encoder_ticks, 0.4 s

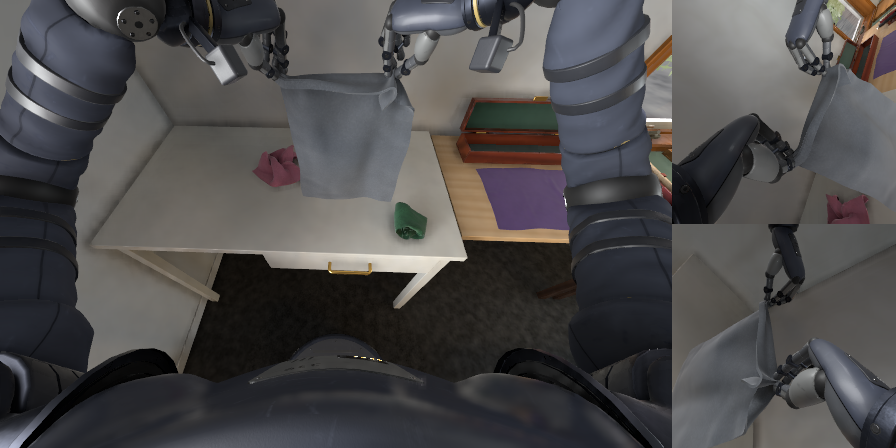R joints 74 36 -35 111 70 -81 -10, 556 -100 1260, 50 7 -86, 38 88 30, 0, tips 15 37 124, 23 52 126, 4 52 127, -12 47 121, -27 49 109. L joints 78 41 -45 119 56 -77 19, 553 100 1262, 53 -5 -85, -62 66 -43, 1, tips 16 -37 125, 21 -53 126, 4 -53 126, -12 -47 121, -28 -49 109. Torso joints 739. Base. Head 0 57. Camera 122 0 1437, 54 0 -84, 0 -100 0
2889,2453,1645,3312,2840,1128,1935,0,15,37,124,23,52,126,4,52,127,-12,47,121,-27,49,109,2939,2511,1533,3407,2686,1169,2259,1,16,-37,125,21,-53,126,4,-53,126,-12,-47,121,-28,-49,109,739,0,0,2048,2048,2696

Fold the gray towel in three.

2889,2453,1647,3310,2846,1128,1929,0,17,54,118,20,40,121,5,45,123,-12,47,121,-28,49,109,2938,2512,1534,3408,2687,1171,2257,0,17,-56,117,20,-40,122,4,-47,123,-12,-47,121,-28,-50,109,739,0,0,2047,2048,2696
